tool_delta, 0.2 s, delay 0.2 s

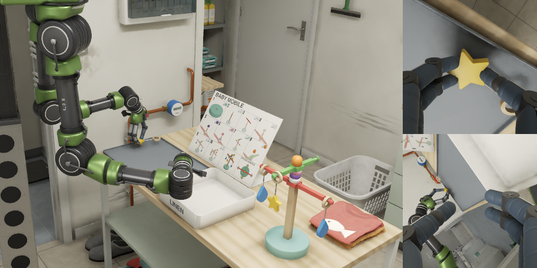R -55 810 1516, -14 57 81, -19 78 -59, 34, tips 0 -26 146, 12 26 146, -12 25 146. L -256 921 2022, 0 100 -1, 48 1 88, 24, tips 0 20 144, 12 -21 146, -12 -21 146. Base. Camera 964, 1 40 92, 100 -3 0

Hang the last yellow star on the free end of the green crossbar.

R516431596485473481492t500503500i500497500m500497500 L405466471518474513485t500494498i500505498m500505499
